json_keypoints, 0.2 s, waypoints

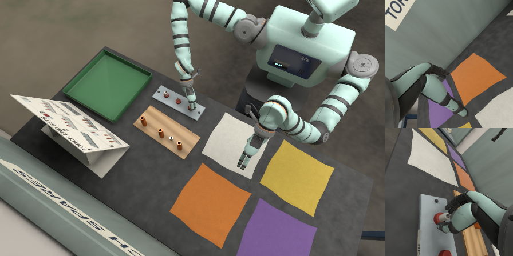R 347 -348 47, 6 -1 -100, 71 71 4, 33, tips 12 17 104, 18 62 105, 4 62 106. L 552 -19 267, 0 0 -100, -100 0 0, 81, tips 13 10 103, 18 -89 104, 3 -89 105. Base. Camera 874 -79 1028, -38 -19 -91, -47 88 2
{"right": {"points": [340.0, -347.1, 167.0, 328.2, -366.8, 46.3, 365.7, -329.2, 48.2], "thumb": [12.5, 16.5, 104.5], "index": [17.7, 62.1, 105.0], "middle": [3.6, 62.3, 105.7]}, "left": {"points": [551.8, -19.2, 387.0, 501.3, -19.0, 267.1, 601.9, -19.0, 266.9], "thumb": [12.7, 10.3, 103.3], "index": [17.8, -89.0, 104.3], "middle": [3.5, -89.5, 105.3]}, "base": [0.0, 0.0, 0.000]}

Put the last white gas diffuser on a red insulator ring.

{"right": {"points": [340.2, -347.3, 189.7, 328.3, -367.1, 69.0, 366.0, -329.3, 70.9], "thumb": [12.6, 16.3, 104.5], "index": [17.7, 62.3, 105.9], "middle": [3.6, 62.4, 105.7]}, "left": {"points": [551.6, -19.2, 387.1, 501.2, -19.1, 267.1, 601.8, -19.1, 267.0]}}
